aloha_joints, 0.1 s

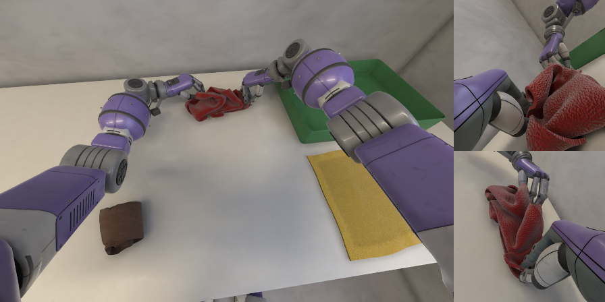R joints 96 8 -49 33 84 -65 -65, 673 -34 19, 3 9 -100, 31 95 10, 1, tips 16 37 125, 21 52 126, 2 53 125, -13 47 122. L joints 71 19 -9 48 96 -63 -84, 678 151 25, 36 -54 -76, -42 63 -65, 0, tips 14 -38 125, 22 -53 126, 6 -50 126, -13 -47 122. Torso joints 381. Base. Head 5 58. Camera 169 6 446, 53 5 -85, 9 -100 0
[1.243, 0.329, -0.155, 0.839, 1.677, -1.098, -1.475, 0.00, 0.014, -0.038, 0.125, 0.022, -0.053, 0.126, 0.006, -0.050, 0.126, -0.013, -0.047, 0.122, 1.675, 0.146, -0.857, 0.572, 1.475, -1.143, -1.129, 0.01, 0.016, 0.037, 0.125, 0.021, 0.052, 0.126, 0.002, 0.053, 0.125, -0.013, 0.047, 0.122, 0.381, 0.000, 0.000, 0.000, 0.088, 1.012]

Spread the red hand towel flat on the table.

[1.231, 0.349, -0.170, 0.900, 1.653, -1.087, -1.403, 0.00, 0.021, -0.082, 0.100, 0.018, -0.024, 0.111, 0.005, -0.038, 0.118, -0.013, -0.048, 0.122, 1.662, 0.175, -0.865, 0.637, 1.457, -1.145, -1.069, 0.00, 0.021, 0.079, 0.101, 0.018, 0.025, 0.112, 0.005, 0.041, 0.118, -0.012, 0.047, 0.122, 0.381, 0.000, 0.000, 0.000, 0.089, 1.011]
